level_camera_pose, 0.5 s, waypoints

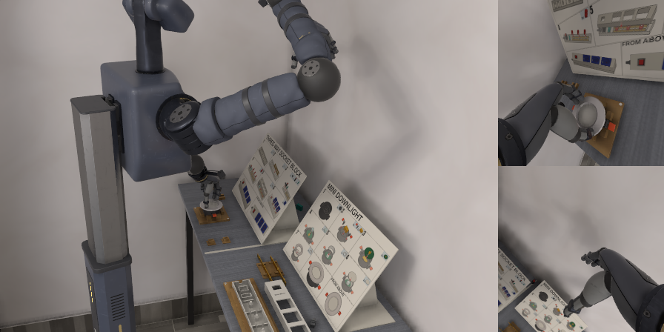R 187 310 1383, 13 99 9, 82 -15 55, 96, tips 15 -12 123, 21 106 124, 4 106 125, -13 107 122, -28 104 102. L -112 938 1662, 1 100 0, -40 0 -92, 60, tips 15 -9 125, 24 -85 126, 7 -84 125, -10 -41 66, -21 -40 60. Base. Camera 1006, 2 43 90, 100 -4 0
R547578596513599509582485555096t500500500i500500500m500500500r500500500l500500500 L472735665501600500460500408060t500500500i500500500m500500500r500500500l500500500 B500500500

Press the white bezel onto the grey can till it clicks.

L472738666500600499460500408061
